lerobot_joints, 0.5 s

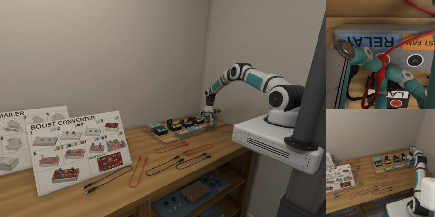R joints 26 70 54 -4 53 -59, 694 -328 55, 1 -8 -100, 82 58 -4, 7, tips 0 -11 132, 95 -31 142, 8 9 132, -6 10 132, -94 -31 143. Torso joints 814. Base. Camera -198 864 570, 76 -59 -28, -60 -80 4
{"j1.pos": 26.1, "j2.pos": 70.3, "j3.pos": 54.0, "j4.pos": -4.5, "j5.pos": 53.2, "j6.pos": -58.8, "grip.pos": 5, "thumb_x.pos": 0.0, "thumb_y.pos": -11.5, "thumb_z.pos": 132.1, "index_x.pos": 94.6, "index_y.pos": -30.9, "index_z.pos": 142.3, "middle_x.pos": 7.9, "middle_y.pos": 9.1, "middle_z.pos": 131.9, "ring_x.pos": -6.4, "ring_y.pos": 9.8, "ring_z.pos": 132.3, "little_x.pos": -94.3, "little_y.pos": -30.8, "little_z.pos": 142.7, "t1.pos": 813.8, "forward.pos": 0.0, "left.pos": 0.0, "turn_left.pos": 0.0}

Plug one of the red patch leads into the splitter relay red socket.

{"j1.pos": 26.1, "j2.pos": 70.3, "j3.pos": 54.4, "j4.pos": -4.5, "j5.pos": 52.8, "j6.pos": -58.8, "grip.pos": 14, "thumb_x.pos": 0.0, "thumb_y.pos": -18.7, "thumb_z.pos": 131.8, "index_x.pos": 112.5, "index_y.pos": -37.1, "index_z.pos": 129.3, "middle_x.pos": 11.1, "middle_y.pos": 15.2, "middle_z.pos": 132.9, "ring_x.pos": -11.9, "ring_y.pos": 15.8, "ring_z.pos": 133.1, "little_x.pos": -112.3, "little_y.pos": -36.8, "little_z.pos": 129.7, "t1.pos": 813.8, "forward.pos": 0.0, "left.pos": 0.1, "turn_left.pos": 0.0}
